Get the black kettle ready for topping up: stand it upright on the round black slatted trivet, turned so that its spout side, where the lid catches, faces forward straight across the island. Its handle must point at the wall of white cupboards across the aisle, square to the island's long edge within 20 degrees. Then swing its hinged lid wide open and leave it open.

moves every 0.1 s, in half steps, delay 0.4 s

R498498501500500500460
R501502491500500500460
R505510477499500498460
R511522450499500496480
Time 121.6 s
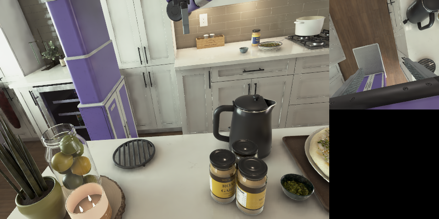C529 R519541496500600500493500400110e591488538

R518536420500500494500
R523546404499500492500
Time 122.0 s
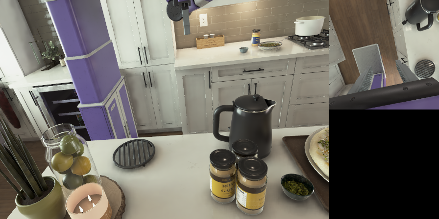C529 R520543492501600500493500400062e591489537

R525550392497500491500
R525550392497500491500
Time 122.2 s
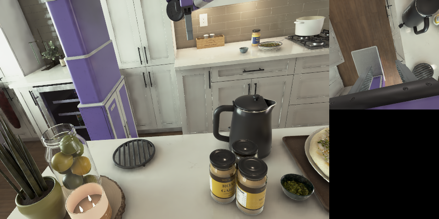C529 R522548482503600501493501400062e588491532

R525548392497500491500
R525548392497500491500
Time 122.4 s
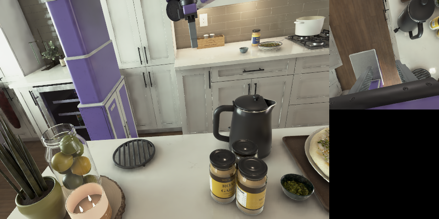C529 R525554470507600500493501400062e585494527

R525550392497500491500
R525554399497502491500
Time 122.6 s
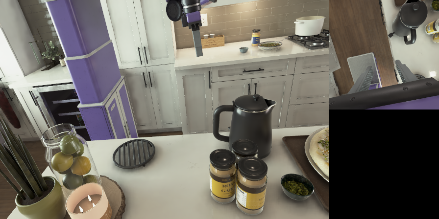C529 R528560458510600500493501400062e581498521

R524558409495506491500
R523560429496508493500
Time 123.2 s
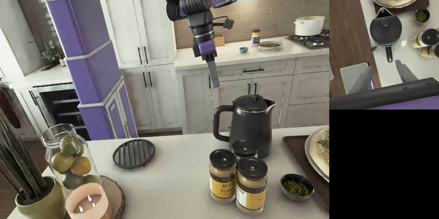C529 R536578425519598499491501400062e560509504

R501504502
hold
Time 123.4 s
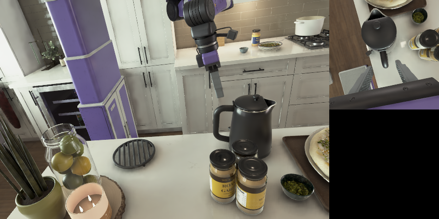C529 R538585420520598498487501401062e556514501

hold
hold
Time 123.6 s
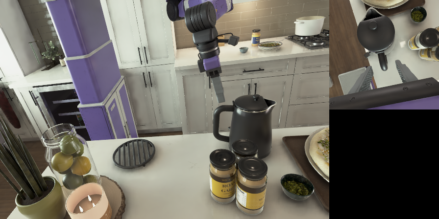C529 R539588419521598497484501401062e556516501

hold
R499496503
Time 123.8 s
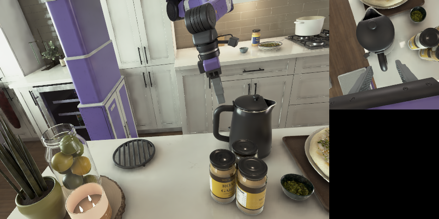C529 R539589419521598497484500401062e556517501

R499494504
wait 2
R499496503
hold
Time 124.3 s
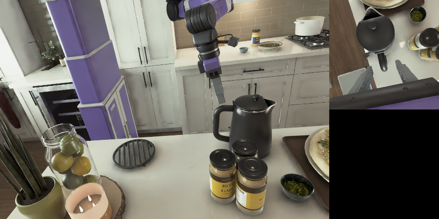C529 R539589419521598497484500401062e556517501

R499498503
R504512505
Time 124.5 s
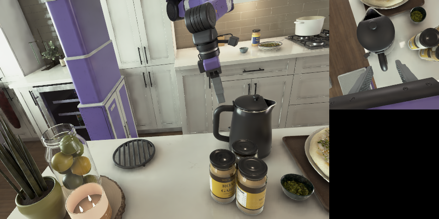C529 R539588420521598497484500401062e557516501

R511532507
R516554505
R517570501
R517578501
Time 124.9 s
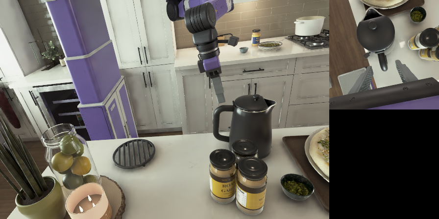C529 R539589420521598497484500401062e557516501

R515574501
R513562500
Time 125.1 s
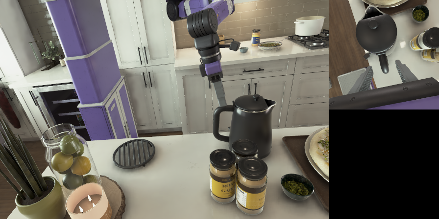C529 R541594420521598497484500401062e558518501

R510548499
R506530500
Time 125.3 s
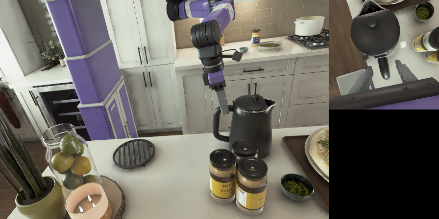C529 R543603420521598497484500401062e558523501

R504516501
R501506504
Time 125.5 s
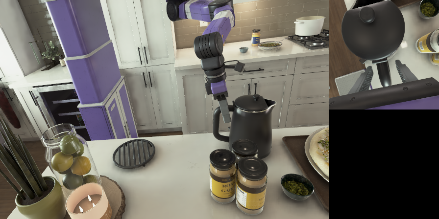C529 R545611420521598497484501401062e558528501

hold
R501496502
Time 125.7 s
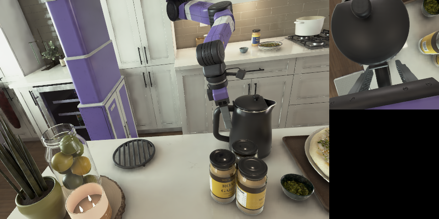C529 R546616420521598497484500401062e557531501

hold
R499498503500500500460
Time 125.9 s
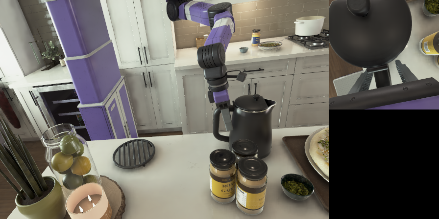C529 R546618420521598497484500401062e557532501

R499498503500500500460
R499496503500500500460
R499496503500500500460
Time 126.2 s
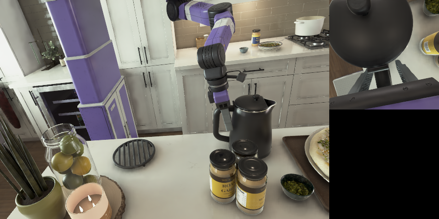C529 R546618420521598497484500401062e557532501

R499496503500500500469
hold
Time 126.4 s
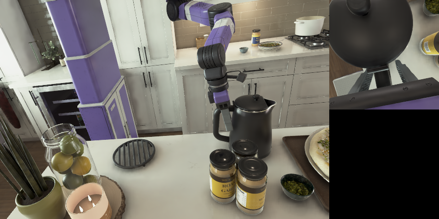C529 R546618420521598497484500401062e557533501

hold
R501486502
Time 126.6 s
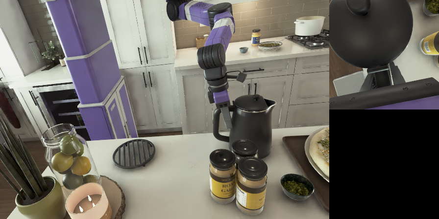C529 R546618420521598497484500401024e557533501

R501472502499500498500
R500448500499500496500
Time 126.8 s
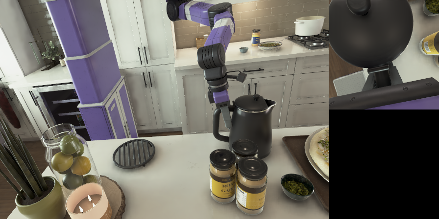C529 R546618420521598497484500401024e557533501

R500426500497500491500
R494412500
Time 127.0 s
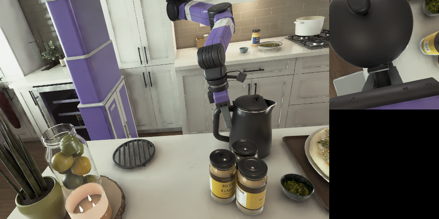C529 R546618420521598497484500401024e557533501

R487416504
R485438505497500492500
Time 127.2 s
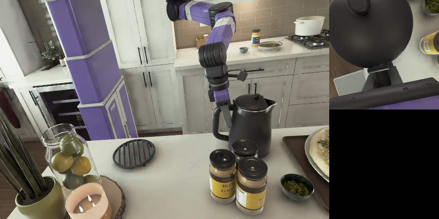C529 R546616420519598498484501401024e558532502

R485460505
R491476503
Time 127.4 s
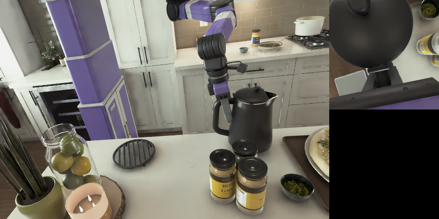C529 R546608420521598497484500401024e559528502

hold
hold
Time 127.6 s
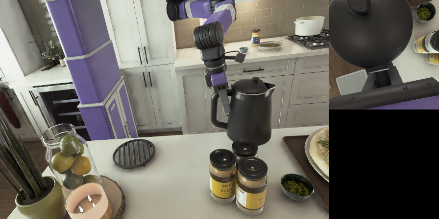C529 R544601420521598497484500401024e559523502

R501488502499500492500
R499488503499500490500
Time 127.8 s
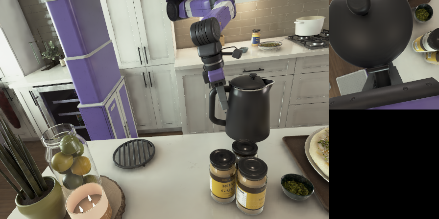C529 R542598421521598496484500401024e559521502

hold
hold
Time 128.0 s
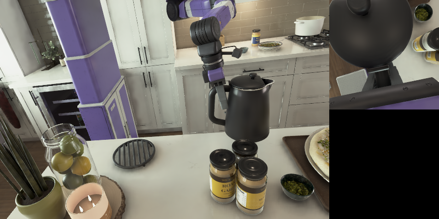C529 R543598421521598496484500401024e559521502

R491488503499504492500
R479488505499510492500
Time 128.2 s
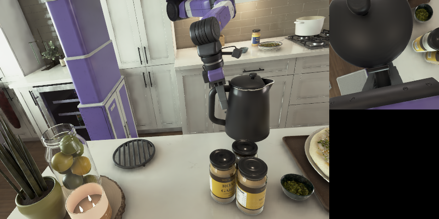C529 R543598421522598497484500401024e559521502

R457490510498520494500
R443490513498526494500
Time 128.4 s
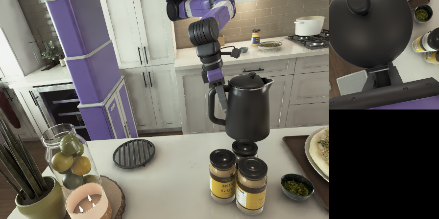C529 R542598421523597496484500401024e559521502

R432490517500530494500
R427492516500532494500
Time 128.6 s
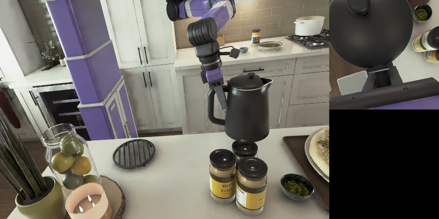C529 R541598421523597496482500402024e559521502

R424492517498534494500e488508496
R424490519498534494500e489506497
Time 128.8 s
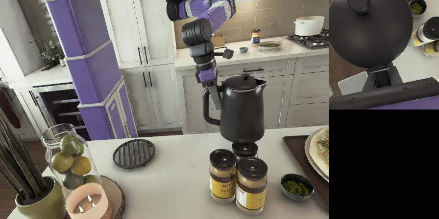C529 R536598422523597493473500404024e559520502

R424492519501534496500e483494493
R425490517499534496500e478488492
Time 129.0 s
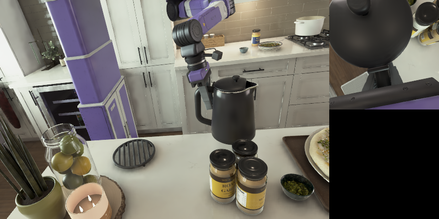C529 R528598423522597491461500408024e558520501

R421490516496532495500e477490493
R424494519498532494500e474498492
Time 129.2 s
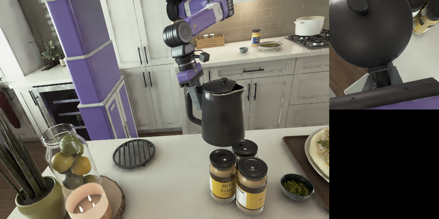C529 R519599425521597488449500414024e557521501

R423488515498534494500e472492492
R424492517497534497500e475492487
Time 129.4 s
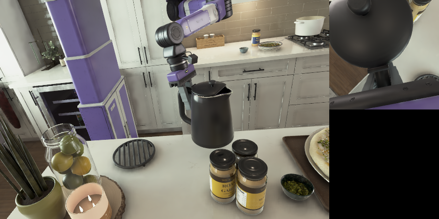C529 R511599427518597486438501422024e555521500

R424492517495534497500e475492494
R425490517494532496500e470494491
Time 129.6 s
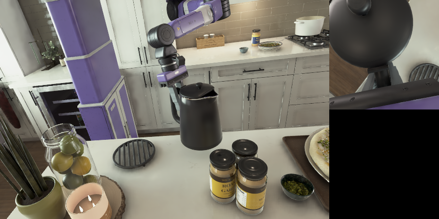C529 R502600429517597484428501431024e553521499

R423488515494532496500e465498491
R422490518497534497500e466498492
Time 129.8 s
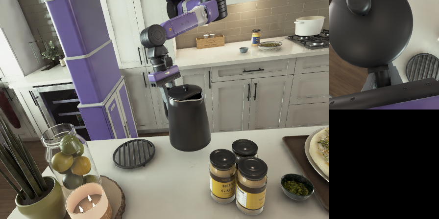C529 R494600431514597482419501441024e549521498

R424494519495534497500e466498492
R424490517495532497500e462490494
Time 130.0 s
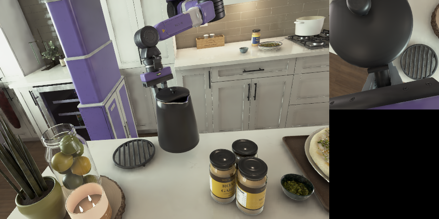C529 R486600433511597481412501453024e546521497

R422492518495534497500e461496492
R426498519495534497500
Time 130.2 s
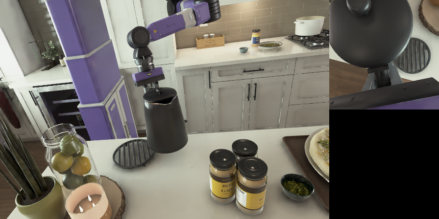C529 R477600434509597479406501465024e542521496

R433510514493528498500
R448534513494522500500
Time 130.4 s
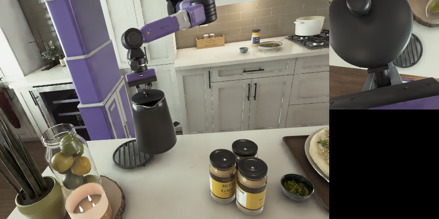C529 R468600436506598479403501478024e538522495

R469538508494512500500
R489534504494504500500
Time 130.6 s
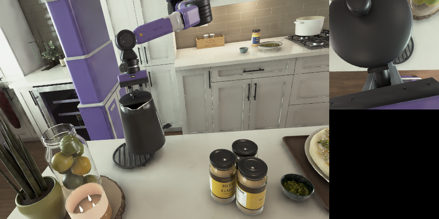C529 R460601438503598479400501492024e533523494

R498520501
R500504500494500500500
